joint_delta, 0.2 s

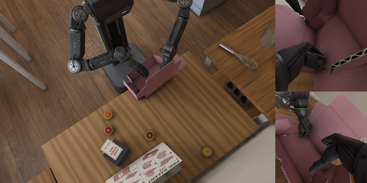R joints 38 39 -57 124 26 -68 41, 472 -51 902, 16 10 -98, 85 49 19, 81, tips 13 -12 103, 18 89 104, 3 89 105, -10 90 102, -23 87 86. L joints 85 36 -123 93 62 -14 13, 528 91 795, 14 1 -99, -46 89 -6, 0, tips 13 -34 103, 18 -43 104, 1 -43 104, -11 -42 101, -23 -43 91. Torso joints 721. Base. Camera 1045 -317 2122, -35 13 -93, 53 84 -9

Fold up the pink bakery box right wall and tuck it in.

R410602562580418559589500t499501501i500500500m500500500l500502500 L505489486482523513486500t507466478i498519489m503510495r502506497l500501500 B500500500
